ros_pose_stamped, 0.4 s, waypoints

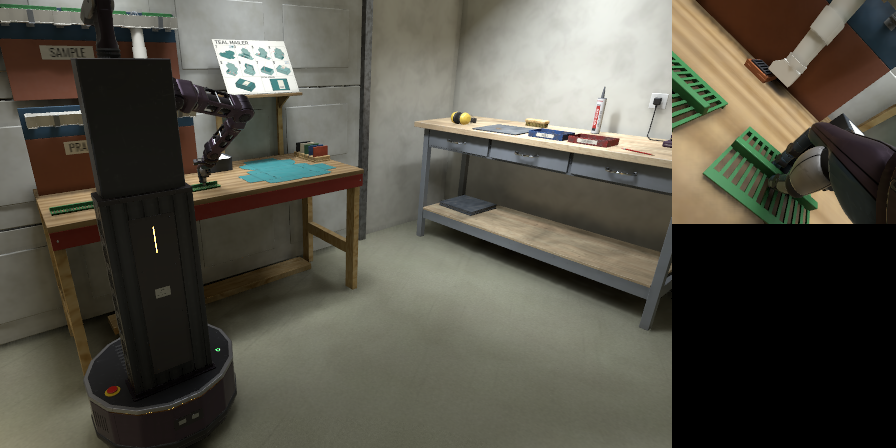R 436 -385 765, 9 0 -100, 100 3 9, 5, tips 13 28 105, 20 45 106, 6 46 106, -8 34 56, -18 33 50. Base. Camera -1459 298 1301, 74 -57 -36, -61 -80 1
pose: {position: {x: 0.4356, y: -0.3848, z: 0.7648}, orientation: {x: 0.696, y: 0.717, z: 0.031, w: 0.030}}
gripper: {position: 0.0048}
thumb: {thumb_x: 0.0126, thumb_y: 0.0283, thumb_z: 0.1055}
index: {index_x: 0.0200, index_y: 0.0450, index_z: 0.1063}
middle: {middle_x: 0.0056, middle_y: 0.0464, middle_z: 0.1059}
ring: {ring_x: -0.0082, ring_y: 0.0337, ring_z: 0.0558}
little: {little_x: -0.0179, little_y: 0.0327, little_z: 0.0503}
base: {forward: 0.0000, left: 0.0000, turn_left: 0.000}

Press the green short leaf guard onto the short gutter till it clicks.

pose: {position: {x: 0.4355, y: -0.3852, z: 0.7641}, orientation: {x: 0.696, y: 0.717, z: 0.031, w: 0.030}}
gripper: {position: 0.0000}
thumb: {thumb_x: 0.0151, thumb_y: 0.0499, thumb_z: 0.0965}
index: {index_x: 0.0181, index_y: 0.0371, index_z: 0.1023}
middle: {middle_x: 0.0045, middle_y: 0.0398, middle_z: 0.1019}
ring: {ring_x: -0.0082, ring_y: 0.0337, ring_z: 0.0528}
little: {little_x: -0.0170, little_y: 0.0333, little_z: 0.0471}
base: {forward: 0.0001, left: 0.0001, turn_left: 0.000}
